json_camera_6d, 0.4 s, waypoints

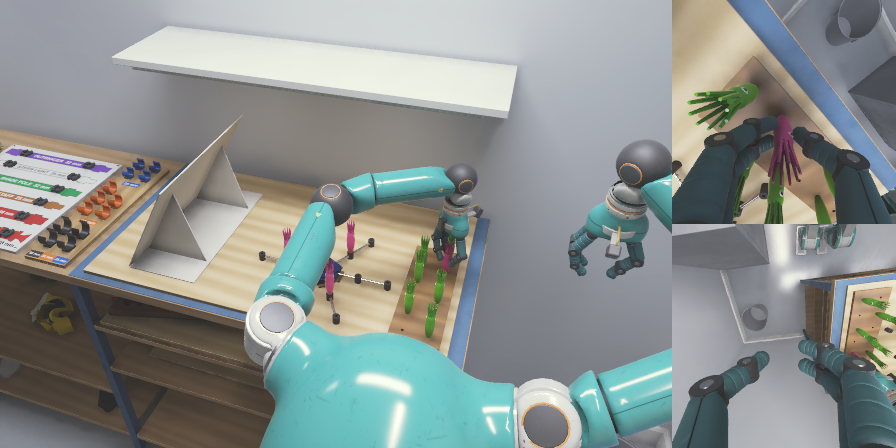R 460 76 967, 6 70 72, -92 -23 30, 31, tips 0 -25 145, 12 24 147, -12 23 147. L 280 84 1372, 0 79 61, 44 54 -71, 16, tips 0 18 146, 12 -14 147, -12 -16 147. Base. Camera 975, 0 -80 -60
{"right": {"position": [0.460, 0.076, 0.967], "rotation": [-0.376, 0.679, -0.631, -0.925, -0.234, 0.300], "gripper": 0.031, "thumb": [0.000, -0.025, 0.145], "index": [0.012, 0.024, 0.147], "middle": [-0.012, 0.023, 0.147]}, "left": {"position": [0.280, 0.084, 1.372], "rotation": [0.897, -0.269, 0.351, 0.443, 0.544, -0.713], "gripper": 0.016, "thumb": [0.000, 0.018, 0.146], "index": [0.012, -0.014, 0.147], "middle": [-0.012, -0.016, 0.147]}, "base": [0.000, 0.000, 0.000]}

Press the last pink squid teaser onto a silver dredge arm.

{"right": {"position": [0.460, 0.076, 0.967], "rotation": [-0.376, 0.679, -0.630, -0.925, -0.234, 0.300], "gripper": 0.031, "thumb": [0.000, -0.024, 0.146], "index": [0.012, 0.024, 0.147], "middle": [-0.012, 0.023, 0.147]}, "left": {"position": [0.280, 0.083, 1.372], "rotation": [0.897, -0.270, 0.351, 0.443, 0.544, -0.713], "gripper": 0.000, "thumb": [0.000, -0.006, 0.134], "index": [0.012, 0.004, 0.138], "middle": [-0.012, 0.003, 0.139]}, "base": [0.000, 0.000, 0.000]}
